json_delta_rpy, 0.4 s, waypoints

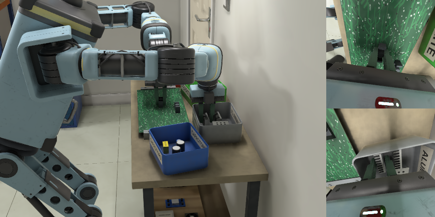R 527 -164 11, -1 -1 -100, 99 -13 -1, 24. L 402 0 18, 1 0 -100, 97 -22 0, 16. Base. Camera 129 -1362 660, 18 88 -44, 98 -21 -2

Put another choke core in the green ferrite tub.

{"right": {"position": {"x": -1.1, "y": 0.6, "z": 37.4}, "rotation": {"roll": 0.0, "pitch": -0.1, "yaw": 0.5}}, "left": {"position": {"x": 15.1, "y": 10.7, "z": 57.3}, "rotation": {"roll": 0.0, "pitch": 0.0, "yaw": -0.3}, "grip": 0.00}, "base": {"forward": -0.1, "left": 0.1, "turn_left": 0.0}}
